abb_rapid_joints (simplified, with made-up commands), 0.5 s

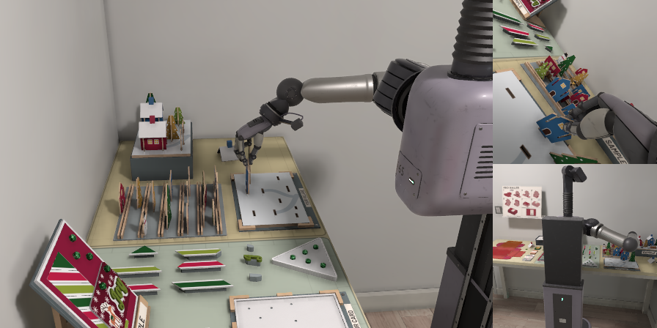R joints 110 126 63 116 -94 -47 -17, 329 -442 97, 6 0 -100, 99 10 6, 0, tips 13 34 105, 20 46 105, 6 44 106, -9 36 47. Torso joints 790. Base. Camera 460 661 614, -10 -90 -43, -99 11 1
MoveAbsJ [110.5,126.2,62.6,115.7,-94.5,-46.7,-17.4], v10, fine, tool0;
g_MoveTo 0.0;
Set_thumb [12.5,34.0,105.1];
Set_index [19.5,45.7,105.5];
Set_middle [5.7,44.1,105.7];
Set_ring [-8.6,36.3,47.2];
Set_torso [790.2];
Set_base [0.0,0.0,0.0];

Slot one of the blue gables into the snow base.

MoveAbsJ [110.4,126.0,62.9,115.8,-94.6,-46.9,-16.9], v10, fine, tool0;
Set_thumb [13.8,46.8,100.1];
Set_index [18.4,40.2,103.5];
Set_middle [4.8,37.3,102.3];
Set_ring [-8.5,36.2,47.4];
